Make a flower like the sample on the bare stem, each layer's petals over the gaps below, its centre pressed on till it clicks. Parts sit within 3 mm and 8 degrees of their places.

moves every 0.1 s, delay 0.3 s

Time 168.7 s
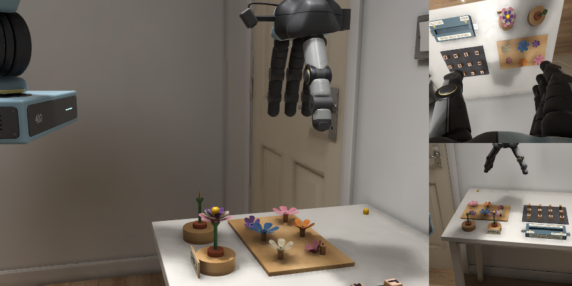C510 R536514418500600500495500600152t500408676i530590678m500590678r470590678e442379431

hold
Ri500503499r500503499
Ri500513494r500513494
Ri500520490r500520490
Ri500528483r500528483
Ri500522485r500522485
Ri500512491r500512491
Ri500506495r500506495
Ri500503497r500503497
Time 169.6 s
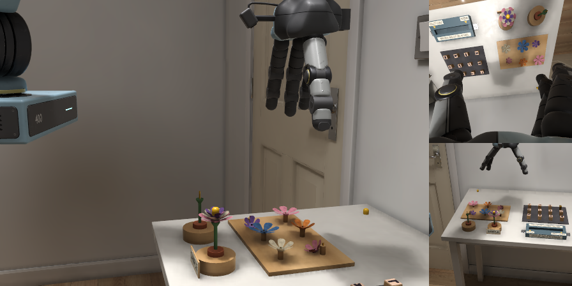C510 R536514418500600500495500600152t500407676i530619662m500590678r470619662e442379431

hold
R500503505500503500500t500504500i500502498m500497500r500502498
R501508512500507500500t500507500m500493500
R502514520500512500500t500510500m500490500
R503519526501515500500t500510500m500490500
R503521529501517500500t500510499m500490499
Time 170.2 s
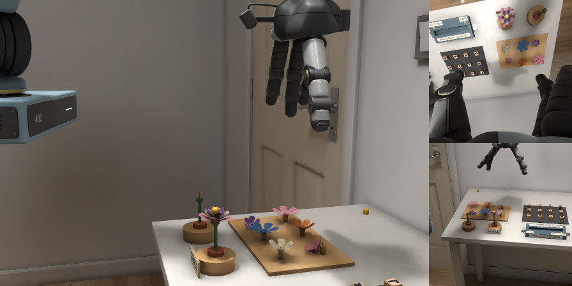C510 R536515420500600500499500600152t500411676i530622660m500586679r470622660e443379432

R504522531501518499500t500508499m500490499
R504522531500519499500t500507500m500490500
R503522531501518500500t500506500m500489500
R503521531501518500500t500507500m500489500
R503522531501518500500t500507500m500488500
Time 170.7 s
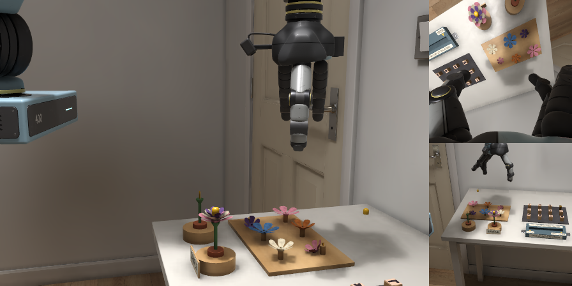C510 R538526436501600501532499595120t500425676i530622660m500569678r470622660e450381438

R503522531500518499500t500508500m500489500
R504522531500518499500t500508500m500489500
R503524530501518499500t500509500m500488500
R503528530501518499500t500509500m500495500
R503533529501517500500t500509499m500495500
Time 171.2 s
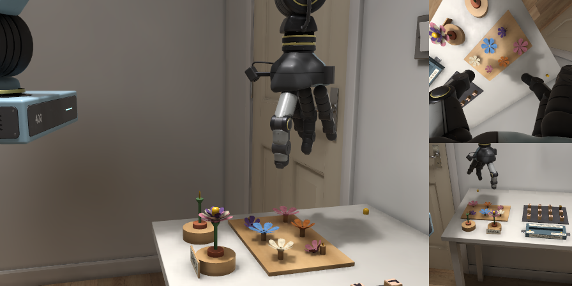C510 R540537450502600501558498581095t500434676i530622660m500553678r470622660e458384447

R503536528501516500500t500509500m500497500
R503533523501514499500t500509500
R501525517500510499500t500510500
R500514509500506499500t500502500i500502498m500494500r500502498
R500506504t500508499i500499500m500484498r500499500
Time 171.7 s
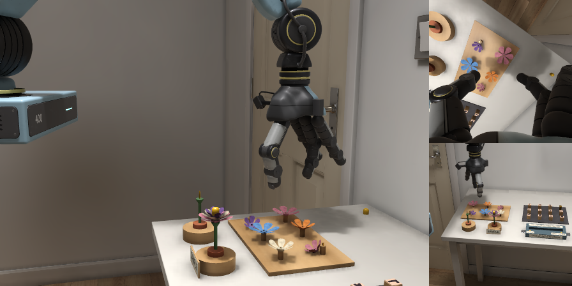C510 R542553464503600502579496561075t500446676i530622660m500545678r470622660e470392457

Rt500502500i500503497m500501500r500503497
Rt500503500m500505500
Ri500508493r500508493
R499502501i500505496r500505496
R496511503i500504496r500504496
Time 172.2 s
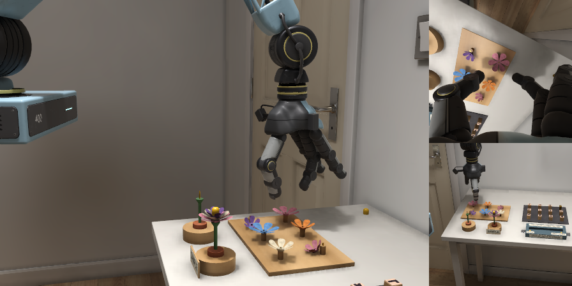C510 R542557467504600502582496556064t500453676i530620661m500540678r470620661e472394459

R494520506i500501499r500501499
R494525506
R496524505
R498520502
R499516501
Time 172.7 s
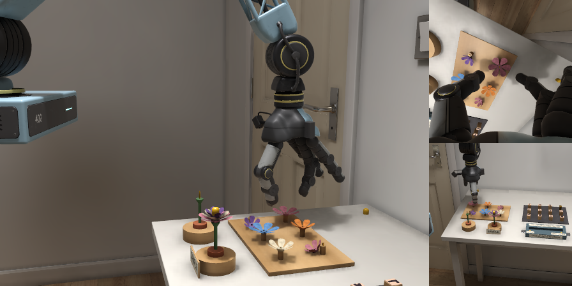C510 R540563469503600502582496557066t500454676i530625657m500544678r470625657e476397460

R500508500
hold
hold
hold
hold
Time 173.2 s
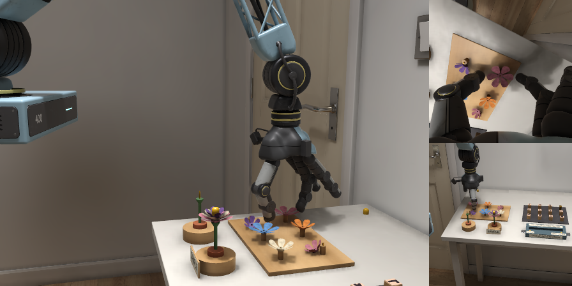C510 R539570469504600502582496557066t500454676i530625657m500544678r470625657e480401461

Rt500504500m500496500
Rt500505500m500495500
Rt500505500
Rt500505500m500495500
Rt500502500i500498502r500498502
Ri500499500m500499500r500499500
Rt500502500i500499501m500497500r500499501
Ri500498502r500498502
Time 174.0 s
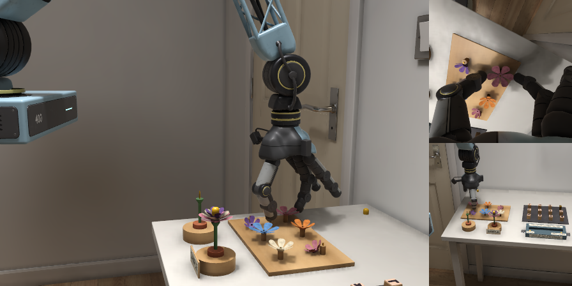C510 R539570469504600502582496557056t500459676i530625657m500538678r470625657e479401461

Rt500503500i500499501r500499501
Ri500498502m500497499r500498502
Rm500496499
Rt500503499
Ri500499501r500499501
hold
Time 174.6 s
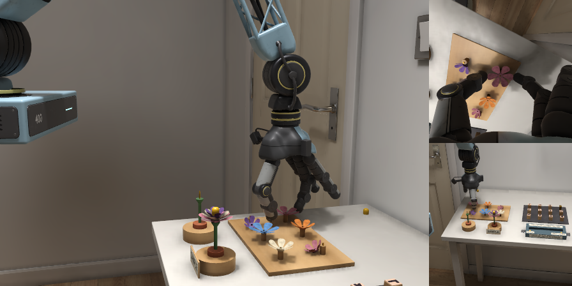C510 R539570469504600502582496557054t500460676i530621661m500538678r470621661e479401461

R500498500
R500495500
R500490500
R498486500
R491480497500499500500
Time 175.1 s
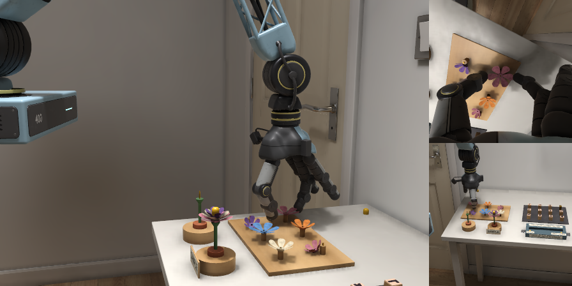C510 R540569469504600502582496557053t500461676i530619662m500537678r470619662e479400461

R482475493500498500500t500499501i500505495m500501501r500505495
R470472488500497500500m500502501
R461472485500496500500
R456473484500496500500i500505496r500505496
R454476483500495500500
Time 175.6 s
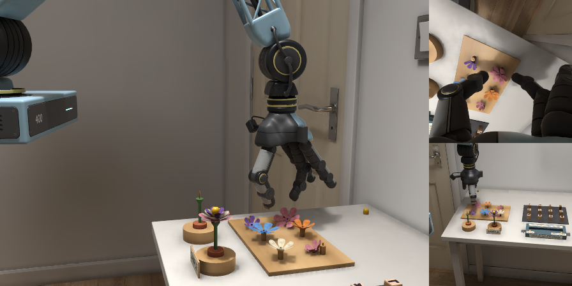C510 R535560467504600502581495558050t500462676i530620661m500535678r470620661e470391459

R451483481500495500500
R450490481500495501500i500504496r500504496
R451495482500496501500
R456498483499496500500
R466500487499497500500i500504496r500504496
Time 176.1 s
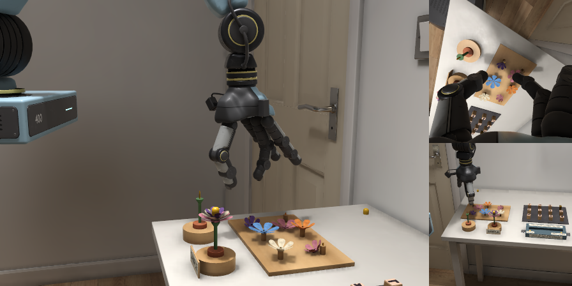C510 R512549459505600503576494565052t500461676i530623659m500536678r470623659e450378453

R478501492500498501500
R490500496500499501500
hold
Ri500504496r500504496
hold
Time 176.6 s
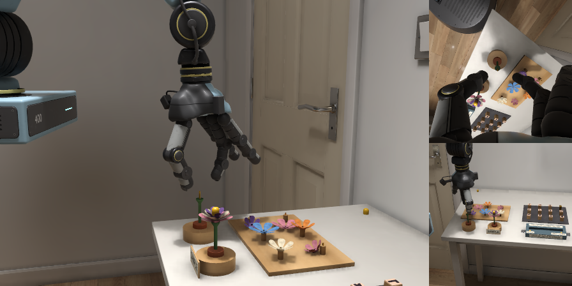C510 R494548452505600502572495569052t500461676i530622659m500536678r470622659e442374450

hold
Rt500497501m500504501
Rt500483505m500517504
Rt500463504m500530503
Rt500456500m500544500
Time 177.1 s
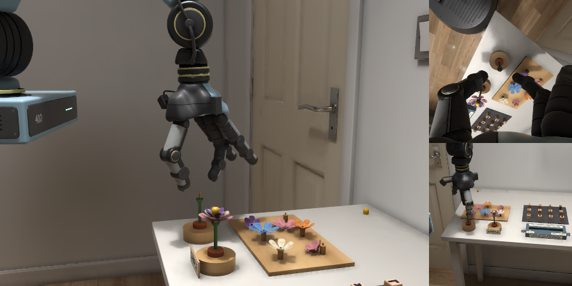C510 R494548452505600502572495569053t500460676i530622659m500537678r470622659e442374450

Rt500462495m500534497
Rm500520497
Rt500488496m500511497
hold
Rt500498500i500503497m500503499r500503497
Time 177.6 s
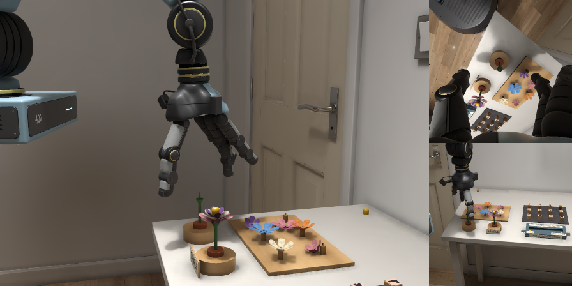C510 R494548452505600502572495569147t500413678i530622659m500584680r470622659e442374450

R507503501500502500500t500502500m500496500
R519507504500506501500t500506500m500492500
R529511506500509501500t500509500i500503497m500490500r500503497
R534512506500510501500t500510499m500490499
R534513506500510500500t500509499m500490499
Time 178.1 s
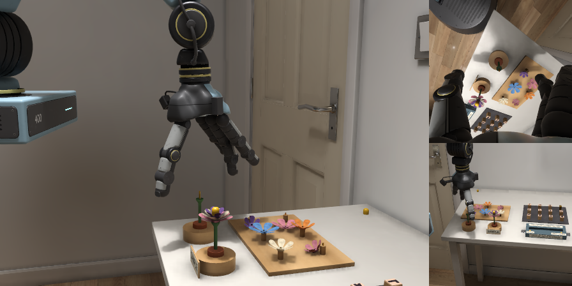C510 R497549453504600502575495566149t500412677i530621660m500584679r470621660e445375451

R535513506500510500500t500508499m500490499
R535513507500511500500t500507500m500490500
R535512507500511500500t500507500m500489500
R534513506499510500500t500507500m500489500
R534514506499510501500t500508500m500489500
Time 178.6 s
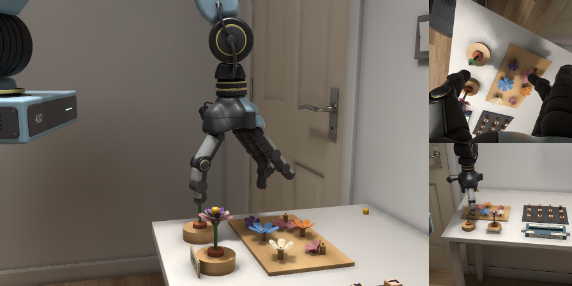C510 R514556456503600502586497551120t500425676i530621661m500568678r470621661e459384454

R533516506500510501500t500508499m500489500
R532518506500509500500t500509500m500488500
R528519504500508499500t500509500m500488495
R523516504500507499500t500509500m500488490
R514511503t500509500m500489486
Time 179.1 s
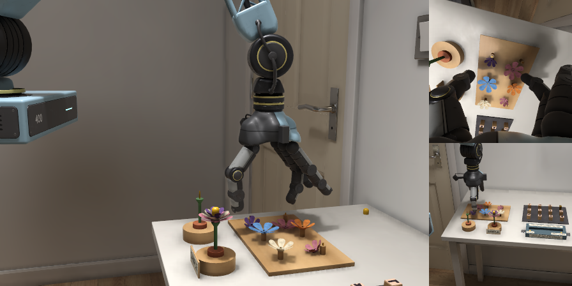C510 R531563459501600501594499535093t500435676i530621661m500551678r470621661e473394459

R506505501500502500500t500509500m500496493
Rt500509499m500496493
Rt500510494m500498496
Rt500511489m500498496
Rt500512485
